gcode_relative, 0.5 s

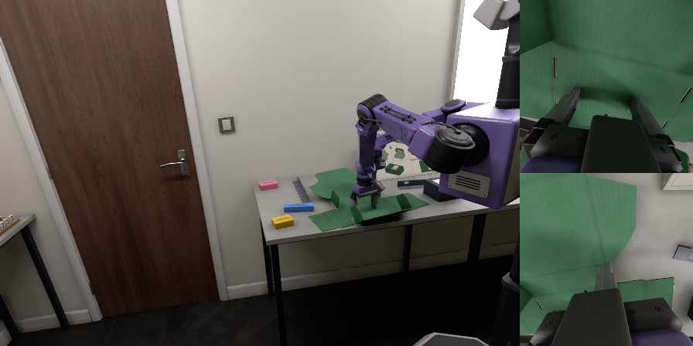R 599 -90 69, 11 -2 -99, -24 -97 0, 0. L 496 72 15, 0 0 -100, -21 -98 0, 93. Base. Camera -370 1048 695, 83 -44 -35, -50 -86 -10

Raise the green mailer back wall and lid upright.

T1 G91 G1 X-54.0 Y12.6 Z24.0 A0.6 B2.9 C0.2 S0.0
T2 G91 G1 X0.0 Y0.0 Z0.0 A0.0 B0.0 C0.0 S94.0
